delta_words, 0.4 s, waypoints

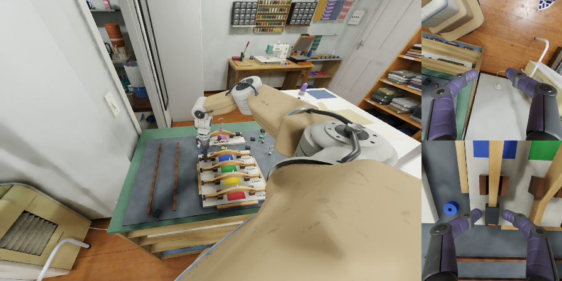R -31 598 509, 0 100 -1, 13 -1 -99, 29, tips 0 -23 145, 0 23 146. L -433 423 -31, 0 100 -1, -91 0 -42, 41, tips 0 29 146, 0 -29 146. Base. Head -48 43. Camera 650, 0 68 73, 100 0 0

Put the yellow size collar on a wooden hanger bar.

R left 1 up 7 open 9t500495500i500504500 L right 0 tipaway 0i500499500 B500500500
